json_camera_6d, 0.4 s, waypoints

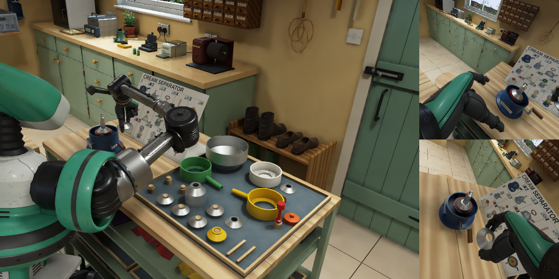R -335 -57 1355, -5 89 45, -4 -45 89, 52, tips 15 13 125, 24 80 126, 6 80 125, -10 41 61, -21 40 55. L -633 -92 1366, 78 49 38, 14 45 -88, 96, tips 15 12 123, 23 -106 124, 6 -106 125, -10 -40 66, -21 -39 60. Base. Camera 738, 5 -89 -45
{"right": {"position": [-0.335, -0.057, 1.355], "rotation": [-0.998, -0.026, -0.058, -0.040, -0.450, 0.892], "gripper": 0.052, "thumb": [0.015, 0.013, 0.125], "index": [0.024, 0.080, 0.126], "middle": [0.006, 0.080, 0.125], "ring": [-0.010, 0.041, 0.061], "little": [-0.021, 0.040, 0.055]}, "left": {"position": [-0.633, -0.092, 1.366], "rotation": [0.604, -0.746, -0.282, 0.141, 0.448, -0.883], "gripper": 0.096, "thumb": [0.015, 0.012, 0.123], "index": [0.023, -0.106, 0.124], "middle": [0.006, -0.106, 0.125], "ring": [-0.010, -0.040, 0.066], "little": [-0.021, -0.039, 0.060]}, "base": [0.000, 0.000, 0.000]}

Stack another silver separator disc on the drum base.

{"right": {"position": [-0.404, -0.110, 1.398], "rotation": [-0.998, -0.018, -0.054, -0.040, -0.450, 0.892], "gripper": 0.038, "thumb": [0.015, 0.017, 0.125], "index": [0.023, 0.078, 0.125], "middle": [0.006, 0.078, 0.125], "ring": [-0.010, 0.041, 0.061], "little": [-0.021, 0.039, 0.056]}, "left": {"position": [-0.633, -0.092, 1.366], "rotation": [0.604, -0.746, -0.283, 0.140, 0.448, -0.883], "gripper": 0.096, "thumb": [0.015, 0.012, 0.123], "index": [0.023, -0.106, 0.124], "middle": [0.005, -0.106, 0.125], "ring": [-0.010, -0.040, 0.066], "little": [-0.021, -0.038, 0.061]}, "base": [0.000, 0.000, 0.000]}
